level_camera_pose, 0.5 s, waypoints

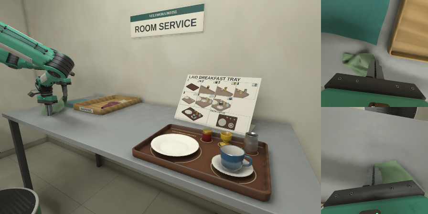R -729 322 1053, -2 100 0, -98 -2 21, 4. L -700 223 1213, 0 100 -1, 88 -1 -48, 2. Base. Camera 335, 0 25 97, 100 0 0
R318580513498600500402498521004 L325556553500600499588499452002 B500500500

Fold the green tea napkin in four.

R317581513498600500402498521000 L325556553500600499588499452000
